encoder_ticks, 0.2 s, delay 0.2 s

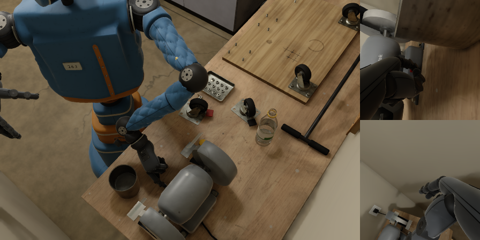R joints 78 46 -39 139 -122 88 -42, 451 -109 421, 36 85 -38, 85 -46 -24, 96, tips 17 -13 122, 29 106 124, 6 107 125, -18 107 121. L joints 93 28 -124 109 -144 95 -89, 502 241 33, 2 58 -82, -99 -10 -9, 0, tips 35 -77 94, 30 -110 120, 6 -40 65, -13 -37 59. Torso joints 408. Camera 984 313 1189, -51 1 -86, 11 99 -5
2932,2576,1607,3627,663,3052,1571,96,17,-13,122,29,106,124,6,107,125,-18,107,121,3110,2367,641,3293,413,3126,1031,0,35,-77,94,30,-110,120,6,-40,65,-13,-37,59,408

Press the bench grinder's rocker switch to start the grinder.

2932,2576,1607,3627,663,3052,1571,96,17,-13,122,29,106,124,6,107,125,-18,107,121,3100,2367,634,3278,401,3112,1033,0,35,-78,94,30,-110,120,6,-40,65,-13,-37,60,408
